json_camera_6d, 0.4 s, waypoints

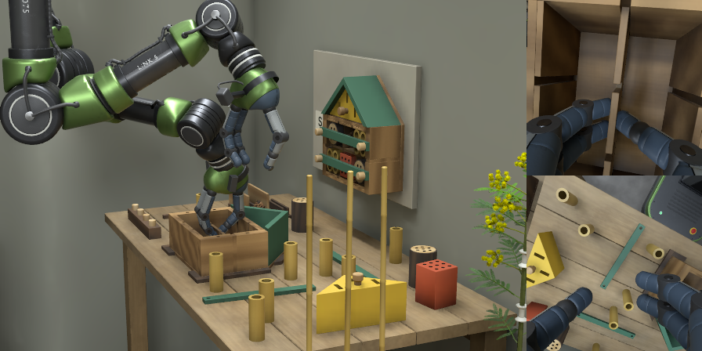R -14 -28 1477, 0 98 22, -81 -13 57, 40, tips 0 -29 145, 12 28 147, -12 28 147. L -94 111 1762, -18 93 32, 91 3 42, 0, tips 0 8 144, 12 -8 146, -12 -8 146. Base. Camera 555, -1 -98 -22
{"right": {"position": [-0.014, -0.028, 1.477], "rotation": [-0.580, 0.182, -0.794, -0.815, -0.125, 0.566], "gripper": 0.040, "thumb": [0.000, -0.029, 0.145], "index": [0.012, 0.028, 0.147], "middle": [-0.012, 0.028, 0.147]}, "left": {"position": [-0.094, 0.111, 1.762], "rotation": [-0.379, -0.367, 0.849, 0.908, 0.032, 0.419], "gripper": 0.000, "thumb": [0.000, 0.008, 0.144], "index": [0.012, -0.008, 0.146], "middle": [-0.012, -0.008, 0.146]}, "base": [0.000, 0.000, 0.000]}

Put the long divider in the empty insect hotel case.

{"right": {"position": [-0.014, -0.028, 1.477], "rotation": [-0.579, 0.183, -0.794, -0.815, -0.126, 0.566], "gripper": 0.040, "thumb": [0.000, -0.030, 0.145], "index": [0.012, 0.028, 0.147], "middle": [-0.012, 0.028, 0.147]}, "left": {"position": [-0.094, 0.110, 1.762], "rotation": [-0.379, -0.367, 0.849, 0.908, 0.031, 0.419], "gripper": 0.004, "thumb": [0.000, 0.011, 0.145], "index": [0.012, -0.012, 0.146], "middle": [-0.012, -0.012, 0.147]}, "base": [0.000, 0.000, 0.000]}
